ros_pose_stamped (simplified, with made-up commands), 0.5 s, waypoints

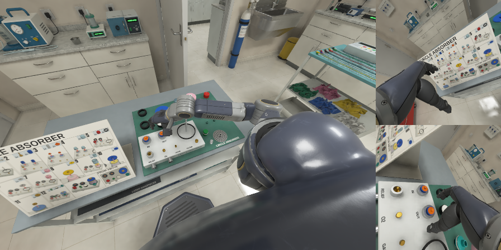R 464 -100 108, 7 2 -100, 78 62 7, 84, tips 15 -2 125, 23 95 127, 6 99 126, -10 40 66, -21 39 60. L 319 370 309, 0 0 -100, -100 0 0, 96, tips 15 12 123, 21 -106 124, 4 -106 125, -13 -107 122, -28 -104 102. Base. Head -30 54. Camera 96 -36 629, 51 -30 -81, -50 -86 0
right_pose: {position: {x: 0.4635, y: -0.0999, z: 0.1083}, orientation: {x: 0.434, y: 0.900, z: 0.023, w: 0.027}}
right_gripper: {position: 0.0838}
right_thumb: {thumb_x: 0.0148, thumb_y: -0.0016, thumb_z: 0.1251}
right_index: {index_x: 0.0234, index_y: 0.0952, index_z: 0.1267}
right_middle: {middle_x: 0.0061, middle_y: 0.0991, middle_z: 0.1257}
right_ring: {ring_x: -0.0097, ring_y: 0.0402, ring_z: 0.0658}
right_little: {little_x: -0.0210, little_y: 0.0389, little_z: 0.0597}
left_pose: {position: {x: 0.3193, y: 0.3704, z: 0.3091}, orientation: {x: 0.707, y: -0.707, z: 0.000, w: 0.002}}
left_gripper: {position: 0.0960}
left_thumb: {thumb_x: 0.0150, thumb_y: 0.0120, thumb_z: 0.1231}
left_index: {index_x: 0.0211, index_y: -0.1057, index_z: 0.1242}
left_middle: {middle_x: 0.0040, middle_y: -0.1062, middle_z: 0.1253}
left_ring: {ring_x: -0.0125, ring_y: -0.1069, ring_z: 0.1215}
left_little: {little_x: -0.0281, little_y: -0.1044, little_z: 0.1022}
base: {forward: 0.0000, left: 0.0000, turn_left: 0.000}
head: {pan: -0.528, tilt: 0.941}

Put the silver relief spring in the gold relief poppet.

right_pose: {position: {x: 0.4322, y: -0.1450, z: 0.1363}, orientation: {x: 0.277, y: 0.960, z: 0.021, w: 0.017}}
right_gripper: {position: 0.0425}
right_thumb: {thumb_x: 0.0148, thumb_y: 0.0205, thumb_z: 0.1243}
right_index: {index_x: 0.0234, index_y: 0.0756, index_z: 0.1254}
right_middle: {middle_x: 0.0061, middle_y: 0.0763, middle_z: 0.1255}
right_ring: {ring_x: -0.0098, ring_y: 0.0400, ring_z: 0.0649}
right_little: {little_x: -0.0207, little_y: 0.0389, little_z: 0.0597}
left_pose: {position: {x: 0.3193, y: 0.3703, z: 0.3091}, orientation: {x: 0.707, y: -0.707, z: 0.000, w: 0.001}}
base: {forward: -0.0001, left: -0.0001, turn_left: 0.000}
